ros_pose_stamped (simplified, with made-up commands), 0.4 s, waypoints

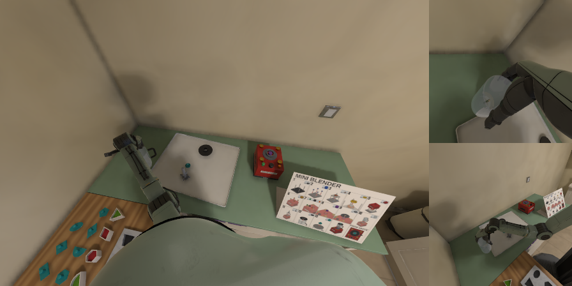R 783 125 183, 0 1 -100, 100 -8 0, 107, tips 19 -9 149, 31 120 150, 8 115 150, -13 52 68. Base. Head -29 49. Camera 98 -37 893, 57 -31 -76, -48 -88 0
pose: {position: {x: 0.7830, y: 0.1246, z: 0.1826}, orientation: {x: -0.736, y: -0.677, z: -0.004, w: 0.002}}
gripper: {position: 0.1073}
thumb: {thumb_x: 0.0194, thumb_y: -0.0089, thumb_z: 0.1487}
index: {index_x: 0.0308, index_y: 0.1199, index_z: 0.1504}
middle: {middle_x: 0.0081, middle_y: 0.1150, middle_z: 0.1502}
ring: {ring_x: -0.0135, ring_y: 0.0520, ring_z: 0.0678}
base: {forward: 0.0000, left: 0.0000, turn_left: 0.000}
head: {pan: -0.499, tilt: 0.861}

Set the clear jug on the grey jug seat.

pose: {position: {x: 0.7163, y: -0.0107, z: 0.2069}, orientation: {x: -0.781, y: -0.625, z: 0.003, w: 0.004}}
gripper: {position: 0.0921}
thumb: {thumb_x: 0.0188, thumb_y: 0.0116, thumb_z: 0.1526}
index: {index_x: 0.0306, index_y: 0.1113, index_z: 0.1518}
middle: {middle_x: 0.0082, middle_y: 0.0999, middle_z: 0.1496}
ring: {ring_x: -0.0135, ring_y: 0.0521, ring_z: 0.0678}
